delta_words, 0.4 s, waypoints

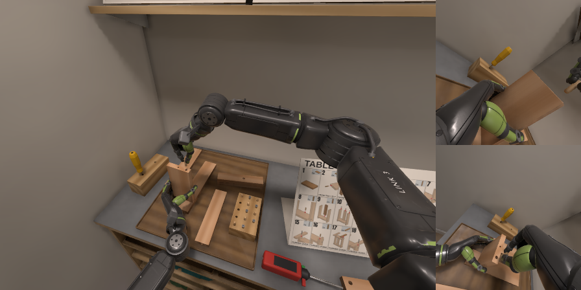R -108 391 428, 0 100 1, -89 0 46, 0, tips 15 39 124, 16 56 126, 7 45 62, -10 43 56, -22 42 51. L -135 536 445, 40 0 92, 92 0 -40, 87, tips 15 5 124, 21 -104 125, 4 -89 126, -12 -93 123, -29 -97 106. Base. Head -13 38. Camera 635, 0 61 79, 100 0 0

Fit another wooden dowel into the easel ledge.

R down 6 near 2t501513496i502486495m500500500r500500500l500500500 L right 0 tipaway 0 close 15t501448497i500528504m500513498r500509501l500505502
